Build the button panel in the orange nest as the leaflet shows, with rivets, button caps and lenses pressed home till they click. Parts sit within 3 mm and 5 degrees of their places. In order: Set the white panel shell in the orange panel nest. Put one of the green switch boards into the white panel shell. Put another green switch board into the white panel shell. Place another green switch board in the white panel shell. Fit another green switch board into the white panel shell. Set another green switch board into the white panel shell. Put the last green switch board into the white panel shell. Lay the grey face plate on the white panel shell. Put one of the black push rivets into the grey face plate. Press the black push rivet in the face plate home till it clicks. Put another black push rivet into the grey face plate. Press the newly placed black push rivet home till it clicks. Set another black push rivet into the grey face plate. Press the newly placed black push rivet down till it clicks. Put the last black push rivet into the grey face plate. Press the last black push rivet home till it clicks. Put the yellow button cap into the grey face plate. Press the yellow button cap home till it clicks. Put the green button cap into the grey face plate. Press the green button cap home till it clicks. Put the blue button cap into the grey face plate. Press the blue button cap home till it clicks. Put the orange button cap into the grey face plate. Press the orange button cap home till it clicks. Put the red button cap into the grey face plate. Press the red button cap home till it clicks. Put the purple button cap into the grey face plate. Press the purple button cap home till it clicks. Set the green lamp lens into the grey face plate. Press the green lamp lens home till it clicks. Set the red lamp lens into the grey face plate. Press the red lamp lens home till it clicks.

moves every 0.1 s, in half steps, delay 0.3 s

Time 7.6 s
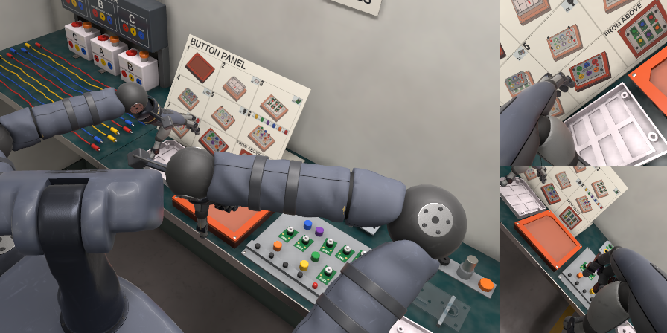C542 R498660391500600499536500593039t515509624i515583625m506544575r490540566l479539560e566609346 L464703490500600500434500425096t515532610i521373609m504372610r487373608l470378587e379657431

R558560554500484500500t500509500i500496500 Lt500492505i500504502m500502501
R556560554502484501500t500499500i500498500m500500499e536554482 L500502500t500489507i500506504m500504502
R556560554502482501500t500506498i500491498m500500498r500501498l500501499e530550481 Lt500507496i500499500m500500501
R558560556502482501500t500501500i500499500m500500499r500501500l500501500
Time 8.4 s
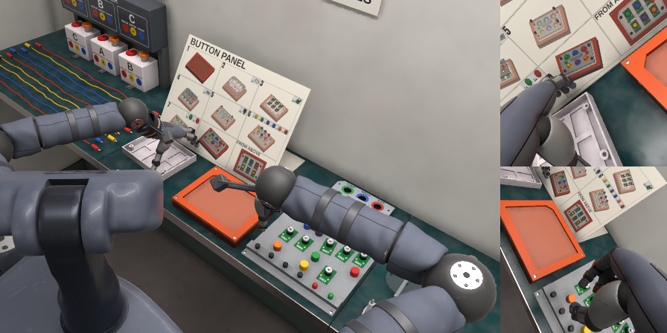C542 R524687416500600499510501599013t515526624i516565625m506543573r490541566l479540559e585636341 L464712490501600500434501425096t515531611i521375611m504374611r487373608l470378587e379661430

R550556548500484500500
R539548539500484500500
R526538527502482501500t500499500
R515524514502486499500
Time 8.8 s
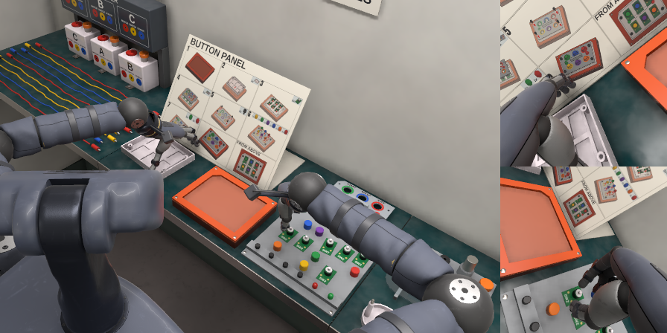C542 R537701428500600499497501600011t515528624i516565625m506543574r490540566l479539560e587646339 L464712490501600500434501425096t515533610i521375610m504374611r487373608l470378587e379661430

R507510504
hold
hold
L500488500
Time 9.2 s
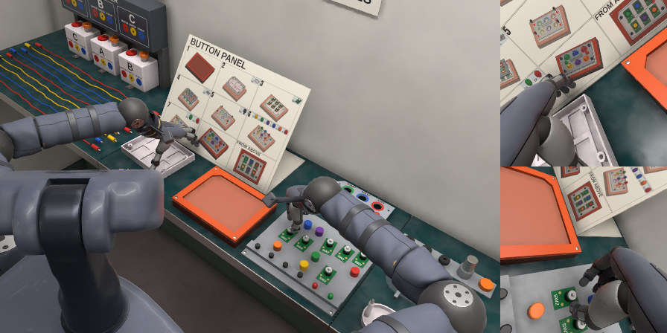C542 R542708433500600500486500599013t515527624i515567625m506543574r490540566l478539560e587651340 L464712490501600500434500425096t515533610i521375610m504374611r487373608l470378587e379661430

L498476501
L484472514
L465476530
L447490544499500502500e491492496
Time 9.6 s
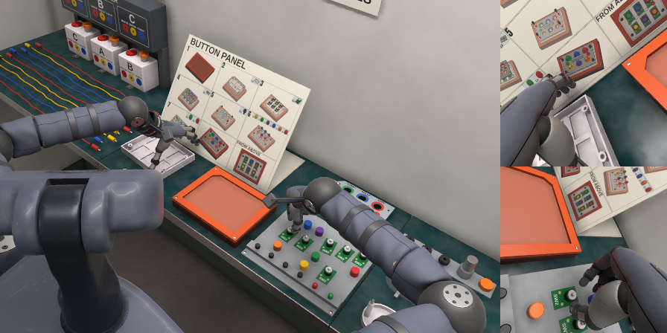C542 R542708433500600500486500599014t515527624i515567625m506543574r490540566l478539560e587652340 L464710490501600500434500425096t515533610i521375610m504374611r487373608l470378587e379660430

L441508551e493498496
L458532537e495508497
L479548517e497512497
R500500500 L495544505
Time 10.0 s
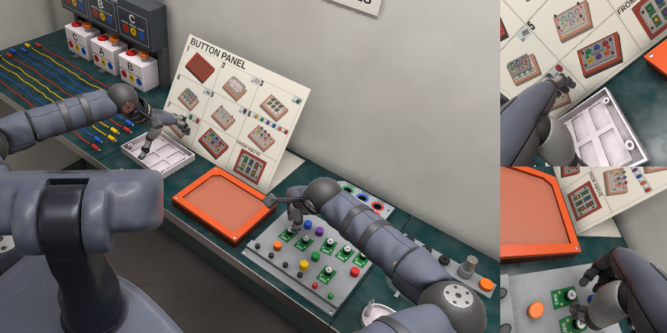C542 R542708433500600500486500599014t515527624i515567625m506543574r490540566l478539560e587652340 L456706497500600500434500425096t515533610i521375610m504374611r487373608l470378587e377659429

L500530500t500497502i500503503m500504503r500504503l501504504
L501516498t500490507i500511509m500511509r500512509l502511510
Lt500488508i500512509m500511509
L500502500i500507505m500505504r500504504l500503503
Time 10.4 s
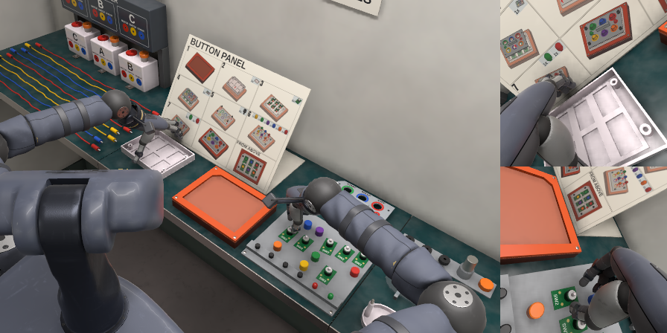C542 R542708433500600500486500599014t515527624i515567625m506543574r490540566l478539560e587652340 L451715501500600500434500425096t515533610i521375610m504374612r487373608l470378587e377661429

Lt500498502i500503501l500504504
Lt500500499i500506502m500502499r500502501
Lt500493502i500511504m500505500r500504502
Lt500487505i500512505m500506501r500505502
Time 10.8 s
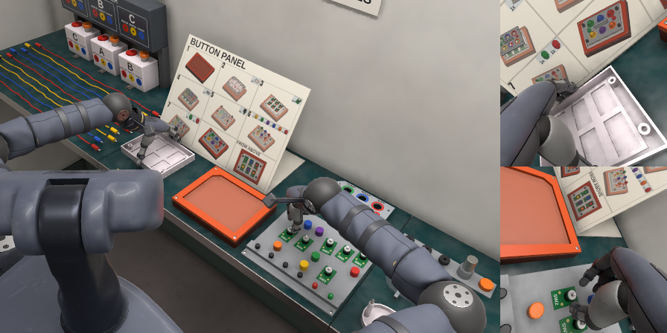C542 R542708433500600500486500599014t515527624i515567625m506543574r490540566l478539560e587652340 L451717501500600500434500425096t515525616i521382617m504382619r487382615l472387596e377662429

hold
L501498498t500484506i500514506m500508504l500503502
L500490500i500515506m500509504
L501478498t499485505l500503502
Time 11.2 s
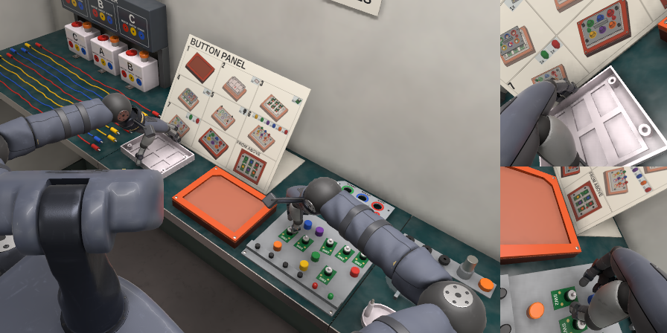C542 R542708433500600500486500599014t515527624i515567625m506543574r490540566l478539560e587652340 L452717501500600500434500425096t515524616i521384618m504384618r487384616l472391599e377662429

L506462493m500508502
L516452486
L535458468t497485505r501503501
L552472449500498500500
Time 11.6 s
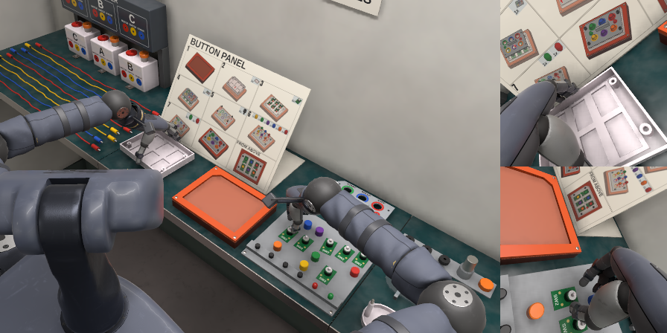C542 R542708433500600500486500599014t515527624i515567625m506543574r490540566l478539560e587652340 L452714501500600500434500425096t517523617i521384619m504385620r487384616l472394601e376661429

L563484440t497486504
L566492436e520494511
L566498436e522494512
L564500436500498500500t498488504i499513505m501507502r500504502e526498513
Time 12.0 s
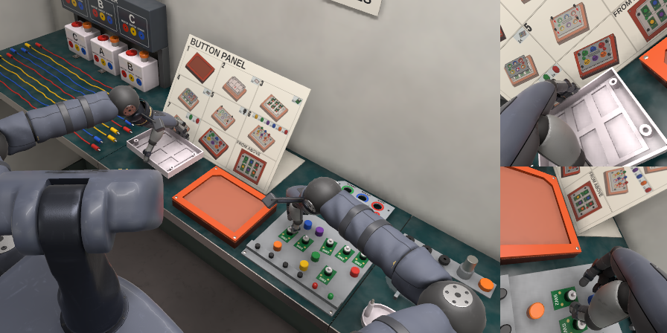C542 R542708433500600500486500599014t515527624i515567625m506543574r490540566l478539560e587652340 L458707494500600500434500425096t516523617i521384619m504385620r488384616l472395602e377659429

L566498436e535496517
L566498436
L566500436t497489504r500505502
L566498436498498499500
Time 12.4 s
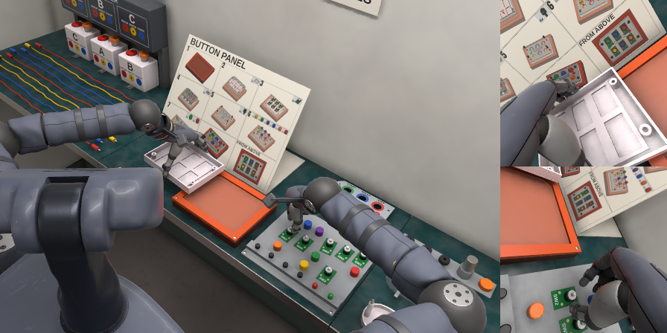C542 R542708433500600500486500599014t515527624i515567625m506543574r490540566l478539560e587651340 L475706478500600500435500424096t516523617i521384618m504384620r488384617l472395602e382658432

L564500438i500512505
L561500441500498500500t498489503m500506501
L552504449
L542506459t498491503i499511504m500505501
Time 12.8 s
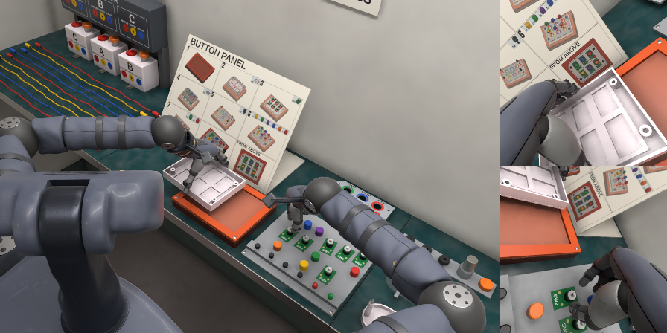C542 R542708433500600500486500599014t515527624i515567625m506543574r490540566l478539560e587652340 L489706464500600500436500423096t515524617i521384619m504385621r487385617l472395602e391658436

L528506472500498500500t497492502e531498506
L517506482t497493502i499511504
L508504492
L501502496m501506502
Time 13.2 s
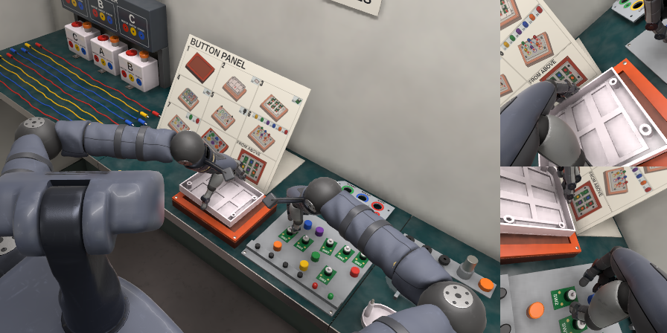C542 R542708433500600500486500599014t515527624i515567625m506543574r490540566l478539560e587652340 L500707454500600500437500423096t516523617i521384619m504384620r487384617l472395602e402659439

hold
hold
L499500502501500490500
L501500504501500482500
L499502502499500487500
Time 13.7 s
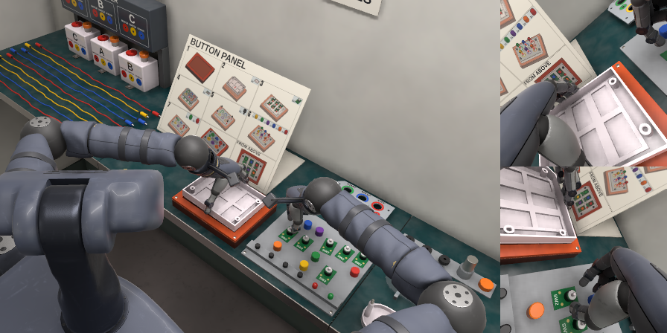C542 R542708433500600500486500599014t515527624i515567625m506543574r490540566l478539560e587652340 L502708452500600500437500422096t516523617i521383618m504384620r487384617l472395602e405659439

L498504501499500496500t495493502i500512505r501506502
L496504499
L492502498
L492502498499500502500t496494501i500511504
